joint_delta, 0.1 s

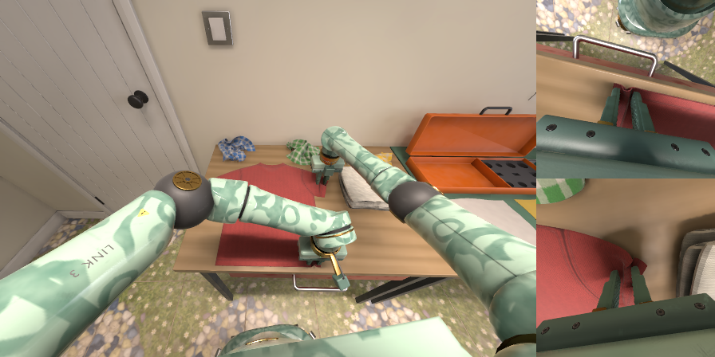R joints 62 23 -46 50 81 -106 56, 604 -294 794, 0 0 -100, -14 -99 1, 19. L joints 84 -22 -115 76 -122 81 -108, 307 -168 794, 1 0 -100, 14 99 0, 19. Torso joints 313. Base. Head -8 48. Camera 153 -11 1348, 66 -9 -74, -14 -99 0

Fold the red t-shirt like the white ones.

R497498499501497506500498 L499505498505498497504498 B500500500
